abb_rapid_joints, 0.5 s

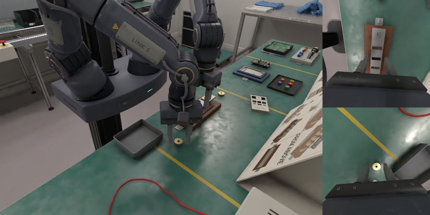R joints -2 42 16 97 -38 54 -95, 481 -116 29, 0 0 -100, -70 -71 -1, 42. L joints -27 38 -3 101 -21 51 -51, 436 49 61, 0 0 -100, 100 -1 0, 47. Torso joints 497. Base. Camera 741 -479 461, -55 60 -59, 74 68 0
T_ROB_R: MoveAbsJ [-1.7,41.9,16.1,97.5,-38.4,53.6,-94.6], vmax, fine, tool0;
T_ROB_R: g_MoveTo 41.7;
T_ROB_L: MoveAbsJ [-27.0,38.1,-3.0,101.2,-21.4,51.3,-51.2], vmax, fine, tool0;
T_ROB_L: g_MoveTo 46.8;
Set_torso [496.6];
Set_base [0.0,0.0,0.0];

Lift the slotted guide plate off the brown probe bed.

T_ROB_R: MoveAbsJ [-2.0,40.6,16.8,97.0,-37.5,55.4,-95.1], vmax, fine, tool0;
T_ROB_L: MoveAbsJ [-26.8,39.0,-3.2,101.7,-21.7,49.8,-50.9], vmax, fine, tool0;
T_ROB_L: g_MoveTo 19.8;
Set_base [0.1,-0.1,0.0];
